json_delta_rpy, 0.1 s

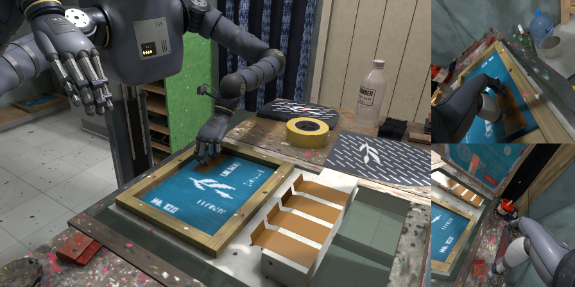R 463 -398 338, 0 0 -100, 100 0 0, 96, tips 15 -12 123, 21 106 124, 4 106 125, -13 107 122, -28 104 102. L 401 -48 31, 0 0 -100, -14 99 0, 28, tips 14 -25 124, 24 -69 125, 7 -68 125, -10 -40 66, -21 -39 59. Base. Camera 999 -634 538, -61 63 -48, 72 69 -1

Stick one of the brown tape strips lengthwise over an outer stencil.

{"left": {"position": {"x": 0.5, "y": -0.1, "z": 6.5}, "rotation": {"roll": 0.0, "pitch": 0.0, "yaw": 0.8}, "grip": 0.29}}
